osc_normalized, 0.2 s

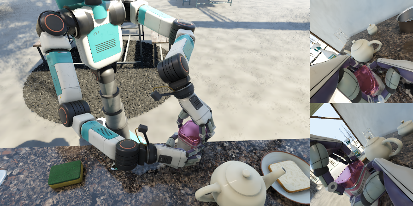R 647 -91 64, -2 97 -24, 100 2 0, 69, tips 15 6 123, 21 91 122, 4 88 123, -13 89 119, -28 89 104. L 649 -90 111, -1 0 -100, -100 -1 1, 76, tips 14 -1 123, 21 -92 122, 4 -91 123, -13 -91 119, -28 -89 104. Camera 818 -439 572, -52 54 -66, 73 69 -1

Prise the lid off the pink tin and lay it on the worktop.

[0.000, 0.000, 0.000, 0.000, 0.000, 0.000, -0.16, 0.000, 0.008, -0.006, 0.000, -0.007, -0.005, -0.001, -0.009, -0.001, 0.000, 0.000, 0.000, -0.006, -0.028, 0.007, -0.003, 0.000, 0.004, -0.007, -0.023, 0.008, -0.31, 0.000, 0.000, 0.000, 0.000, 0.000, 0.000, 0.000, 0.000, 0.000, 0.000, 0.000, 0.000, -0.002, 0.009, 0.007]
